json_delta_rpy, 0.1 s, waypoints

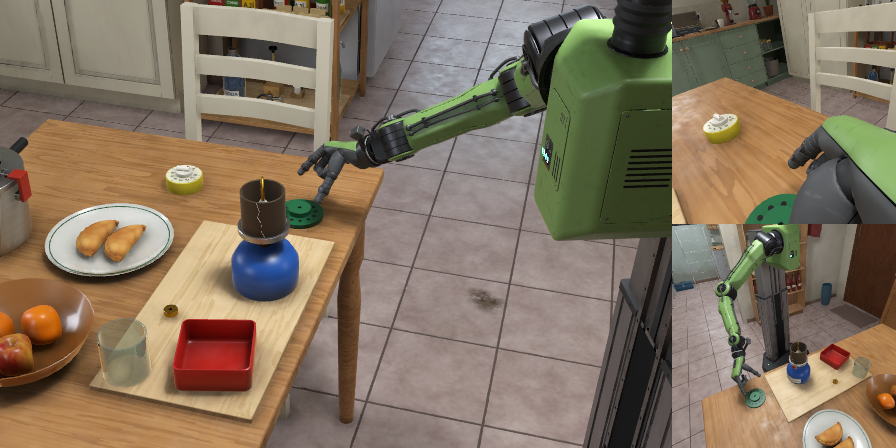R 398 -628 85, 66 17 -73, 26 -97 0, 68, tips 15 -10 124, 15 103 125, 7 43 74, -10 41 66. Base. Camera 483 984 1086, -7 -82 -56, -100 8 1

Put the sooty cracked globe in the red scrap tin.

{"arm": {"position": {"x": 15.7, "y": 43.4, "z": 34.1}, "rotation": {"roll": 0.0, "pitch": 0.4, "yaw": 0.3}, "grip": 0.70, "thumb": {"thumb_x": 0.1, "thumb_y": 1.0, "thumb_z": 0.4}, "index": {"index_x": 0.0, "index_y": -0.5, "index_z": -0.2}, "middle": {"middle_x": 0.0, "middle_y": 0.0, "middle_z": 0.1}, "ring": {"ring_x": 0.0, "ring_y": 0.1, "ring_z": 0.4}}, "base": {"forward": 0.2, "left": 0.0, "turn_left": 0.0}}
